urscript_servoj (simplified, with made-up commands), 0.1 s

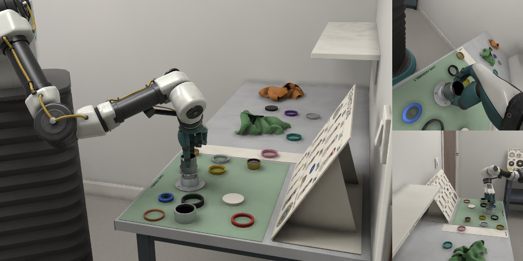R joints 16 35 94 70 -93 -63, 442 -324 83, 0 0 -100, 31 95 0, 37, tips 15 20 124, 24 72 125, 6 73 125, -10 43 56, -22 42 51. Torso joints 403. Base. Camera 159 -1483 604, 24 91 -34, 96 -27 -3
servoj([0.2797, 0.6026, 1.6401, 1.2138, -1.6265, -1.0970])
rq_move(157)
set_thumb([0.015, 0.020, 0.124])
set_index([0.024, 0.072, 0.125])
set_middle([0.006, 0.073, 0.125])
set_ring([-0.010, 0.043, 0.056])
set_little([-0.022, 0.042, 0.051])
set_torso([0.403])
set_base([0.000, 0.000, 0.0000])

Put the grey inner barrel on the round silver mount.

servoj([0.2883, 0.5963, 1.6292, 1.2084, -1.6373, -1.0962])
rq_move(197)
set_thumb([0.017, 0.041, 0.119])
set_index([0.022, 0.062, 0.123])
set_middle([0.006, 0.063, 0.122])
set_ring([-0.010, 0.042, 0.056])
set_little([-0.021, 0.041, 0.051])
set_base([0.000, 0.000, 0.0001])
